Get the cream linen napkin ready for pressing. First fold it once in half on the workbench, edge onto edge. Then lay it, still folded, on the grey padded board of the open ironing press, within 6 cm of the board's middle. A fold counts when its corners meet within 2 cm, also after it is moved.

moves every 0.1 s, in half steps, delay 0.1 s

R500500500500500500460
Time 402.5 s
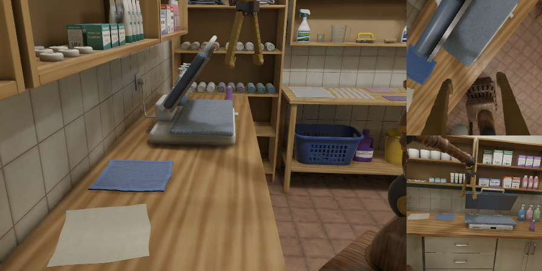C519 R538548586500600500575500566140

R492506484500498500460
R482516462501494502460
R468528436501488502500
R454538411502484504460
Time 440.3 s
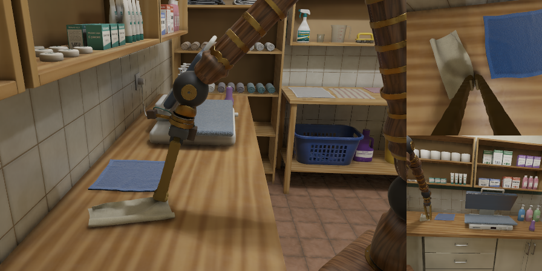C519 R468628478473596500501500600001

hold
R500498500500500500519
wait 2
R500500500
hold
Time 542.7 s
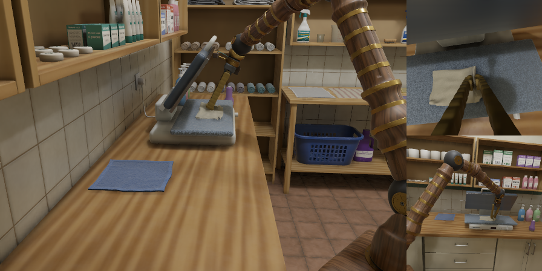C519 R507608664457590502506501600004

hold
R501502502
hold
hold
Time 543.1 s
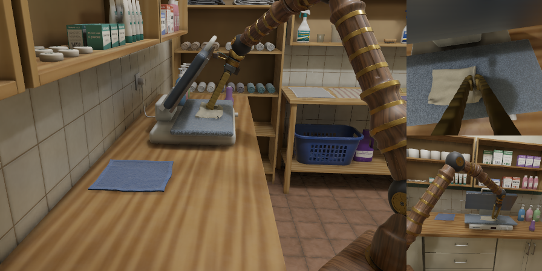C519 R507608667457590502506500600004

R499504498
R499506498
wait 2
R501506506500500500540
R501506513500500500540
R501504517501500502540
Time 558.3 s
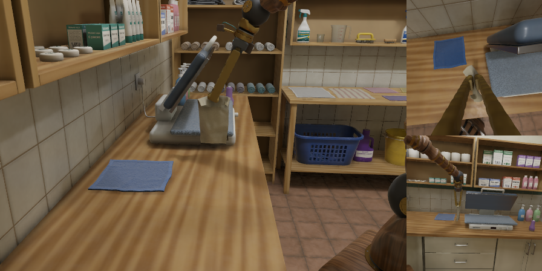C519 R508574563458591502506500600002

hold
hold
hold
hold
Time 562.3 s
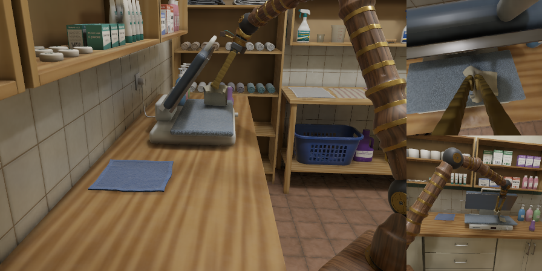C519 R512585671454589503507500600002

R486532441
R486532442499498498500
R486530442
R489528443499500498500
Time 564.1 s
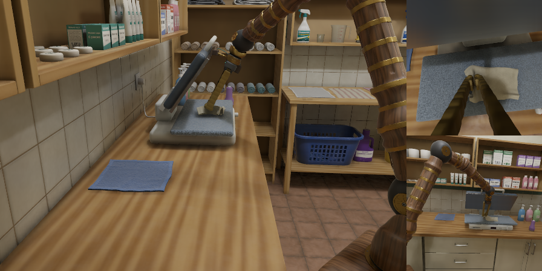C519 R505602639456590503506500600002

R500510513
R500514515
R500516513
R500516513
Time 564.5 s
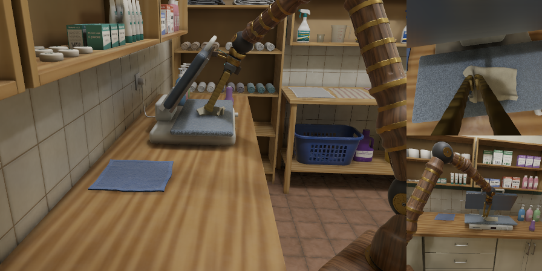C519 R505604642456590503506500600002

R501514511
R501514511
R501512511
R501508506
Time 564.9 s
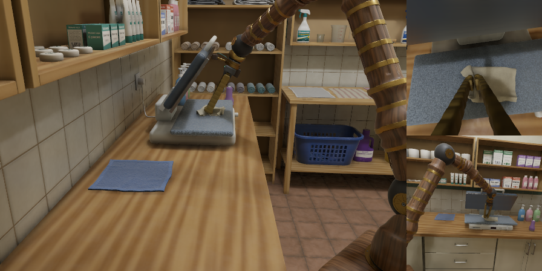C519 R505608644456590503506500600002

hold
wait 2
R498498492
R498496486
R498496481
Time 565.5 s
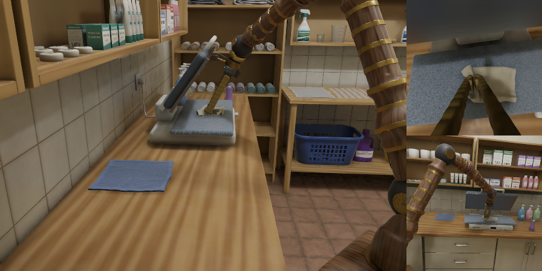C519 R505607644456590503506500600002

R499498478
R498500477
R496500478
R496500478
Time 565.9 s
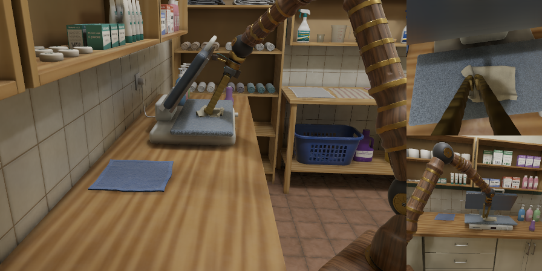C519 R504607639456590503506500600002

R497500479
R499500487
hold
hold
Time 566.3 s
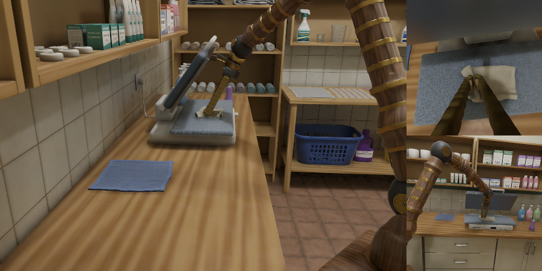C519 R504607635456590503506500600002

hold
R500506500
R500510500
R500508500
hold
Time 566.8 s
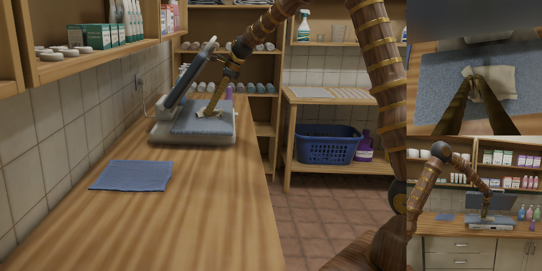C519 R504608635456590503506500600002

hold
R499506507502500499540
R500506515502500499540
R501506517500500500540
R502506519500500500540
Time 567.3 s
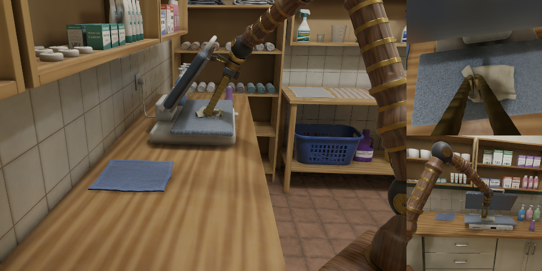C519 R504608638456590503506500600002

R500506520500500500540
R500508518500500500540
R500508518500500500540
R500508518503500501540
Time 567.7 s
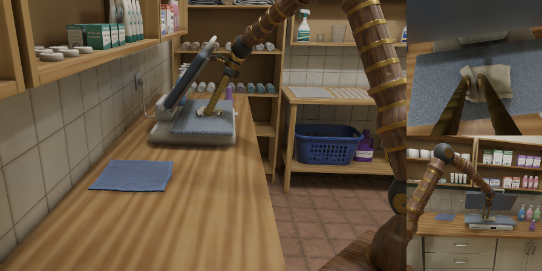C519 R504608641456590502506500600026

R500508515503500501540
R501510513502500499537
hold
R499508503
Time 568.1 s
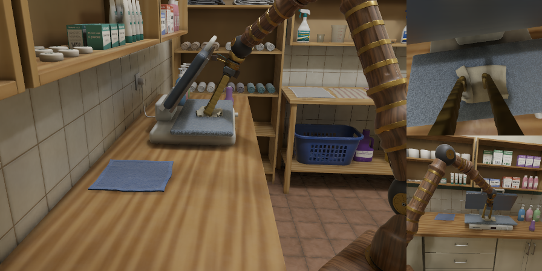C519 R504608645457590502506500600055

R500500500
R499490498500502500500
R502472499
R506456499
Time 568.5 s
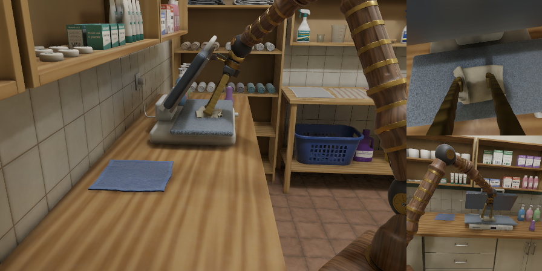C519 R504607644457590502507501600076

R511452499
R513462500
R509478500
hold
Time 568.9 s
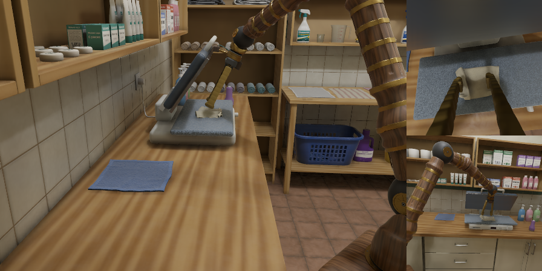C519 R507598645457590503507500600076

hold
hold
R502512481499498498468
R505524464500498496500
R504528467500500496500
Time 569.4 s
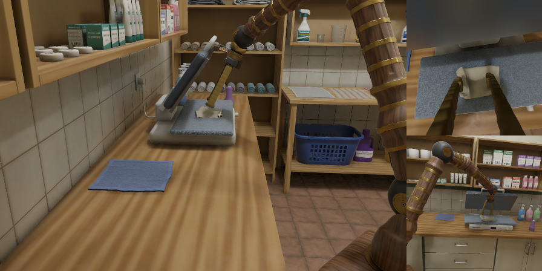C519 R507599643457590502506500600076

R502528481
R500528491499500498500
R500524496
R499522498
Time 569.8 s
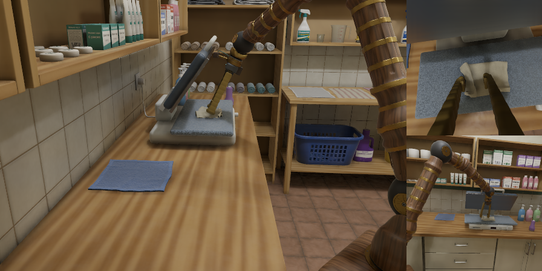C519 R508606638459591503506500600051

R500520500
R500512500
R502506499
hold
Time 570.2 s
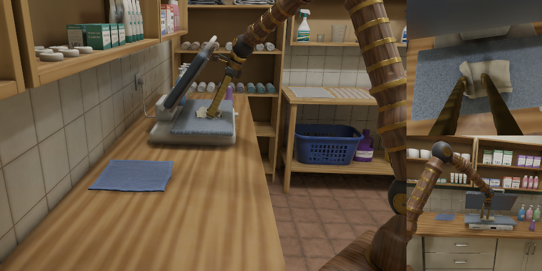C519 R508608638459591503506500600044

hold
R501506506500500500540
R500508515500500500540
R500508520500500500540
R500508518500500500540
R500510518500500500540
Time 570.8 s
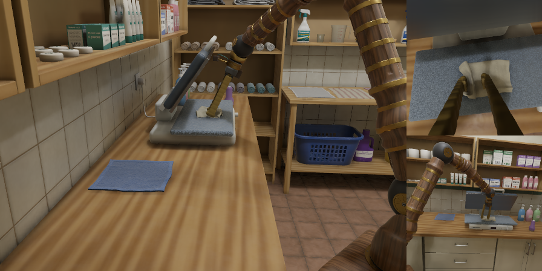C519 R508608641459591503506500600053

R500510520500500500540
R501510517500500500536
R501510511
R501510506
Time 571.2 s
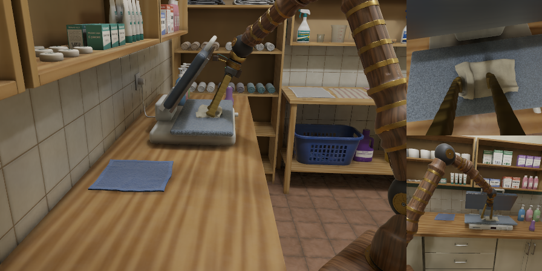C519 R508609644459591502506500600087

R499508503
hold
hold
R500486500
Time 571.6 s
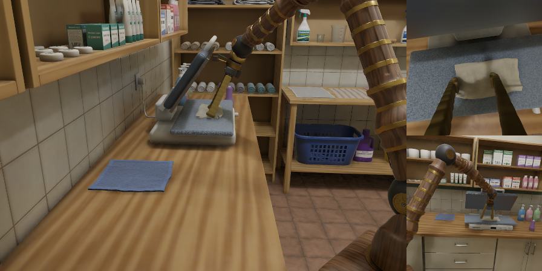C519 R508609645459591502506500600101

R504468503
R520456510501500506500
R542454518501500511500
R550462523500500515500
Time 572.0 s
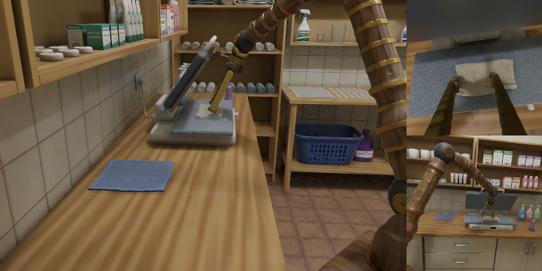C519 R511602646457590503506500600100

R548474522500500513500
R530488512
R510496502501500502500
R500500500
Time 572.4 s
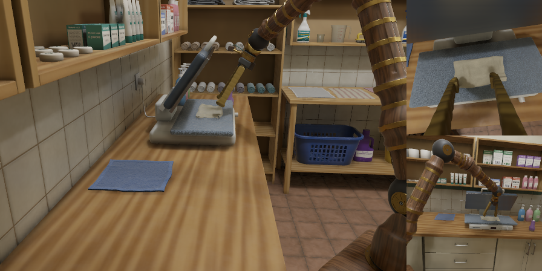C519 R519598650450587502506501600100

hold
R500498504501500502500
R493496528501494511500
R484492551500488520500
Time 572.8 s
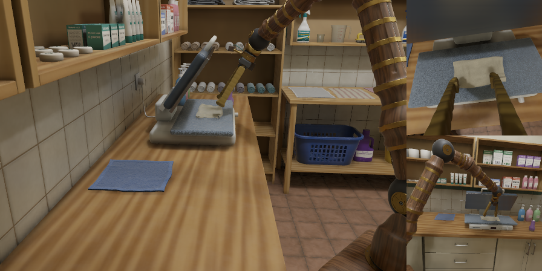C519 R518597651449586503505500600100

R478492570500484529500
R473494579500484533500
R468498579500482533500
R467500575498482534500
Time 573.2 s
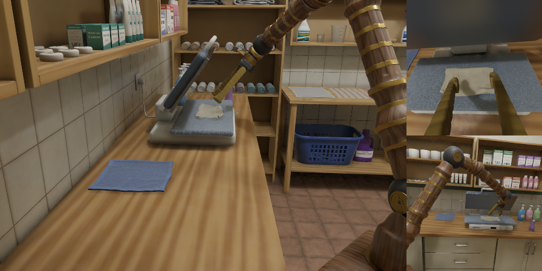C519 R513596666433574495494501600100

R463502572497484532500
R462506571496484530500
R461508567496484529500
R463512562496484529500
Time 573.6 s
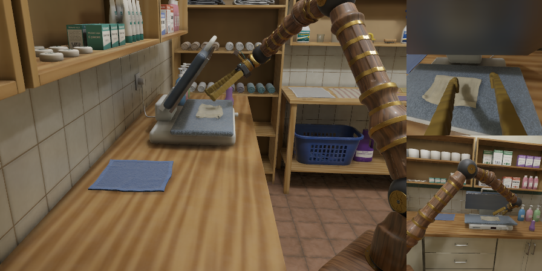C519 R504597683419556482479501598100

R465510552496486524500
R469510543496490520500
R482504524498494514500
R494502507
